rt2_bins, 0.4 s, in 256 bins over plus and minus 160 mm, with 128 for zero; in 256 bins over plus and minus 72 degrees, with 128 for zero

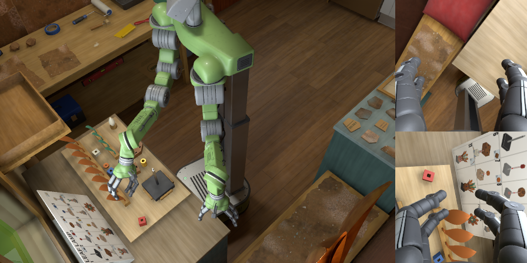R 551 252 221, 46 36 -82, 86 6 51, 46, tips 18 -31 146, 18 31 146, -18 31 146, -18 -31 147. L 237 535 189, 8 18 -98, 77 -64 -5, 126, tips 18 74 147, 18 -74 147, -18 -74 147, -18 74 147. Base. Camera 502 1039 1540, -23 -56 -80, -88 46 -6

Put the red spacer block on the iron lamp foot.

0 114 143 97 144 146 122 163 128 128 128 128 128 128 128 128 128 128 128 128 128 128 128 128 128 128 0 128 128 128 128 128 128 128 128 128 128 128 128 128 128 128
